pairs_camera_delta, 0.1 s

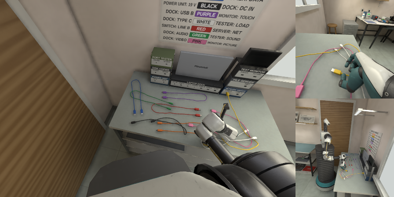R 456 186 687, 30 20 93, 80 48 -36, 12, tips 18 28 107, 18 66 108, 6 44 74, -10 40 66, -22 39 60. Base. Head -13 52. Camera 1490, 0 -60 -80

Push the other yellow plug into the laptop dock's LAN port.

position x=+5 y=-3 z=+9 grip=+1 thumb thumb_x=+0 thumb_y=+0 thumb_z=+0 middle middle_x=+0 middle_y=+0 middle_z=+0 ring ring_x=+0 ring_y=+0 ring_z=+0 little little_x=+0 little_y=+0 little_z=-1 | base forward=+0 left=+0 turn_left=+0.0 | head pan=-0.1 tilt=+0.0
